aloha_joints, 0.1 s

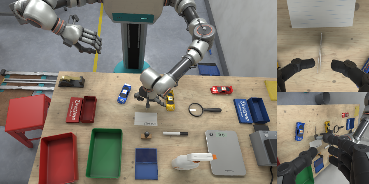R joints 98 48 -60 103 126 -82 -25, 550 -146 344, -1 71 -71, -1 71 71, 19, tips 0 -19 145, 23 18 146, 0 18 146, -23 18 146. L joints 96 18 -104 63 -80 81 -51, 646 96 44, 1 0 -100, -9 -100 0, 26, tips 0 23 129, 23 -103 129, 0 -21 131, -23 -103 129. Torso joints 673. Base. Camera 1058 33 921, -47 2 -88, -3 100 3
[1.673, 0.314, -1.819, 1.107, -1.390, 1.421, -0.897, 0.21, 0.000, 0.023, 0.129, 0.023, -0.103, 0.129, 0.000, -0.021, 0.131, -0.023, -0.103, 0.129, 1.706, 0.835, -1.055, 1.804, 2.193, -1.431, -0.429, 0.15, 0.000, -0.019, 0.145, 0.023, 0.018, 0.146, 0.000, 0.018, 0.146, -0.023, 0.018, 0.146, 0.673, 0.000, 0.000, 0.000]

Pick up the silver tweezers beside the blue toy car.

[1.643, 0.318, -1.827, 1.124, -1.407, 1.392, -0.884, 0.20, 0.000, 0.023, 0.129, 0.023, -0.103, 0.129, 0.000, -0.021, 0.131, -0.023, -0.103, 0.129, 1.705, 0.835, -1.055, 1.804, 2.193, -1.431, -0.430, 0.15, 0.000, -0.020, 0.145, 0.023, 0.018, 0.147, 0.000, 0.018, 0.147, -0.023, 0.018, 0.147, 0.673, 0.000, 0.000, 0.000]
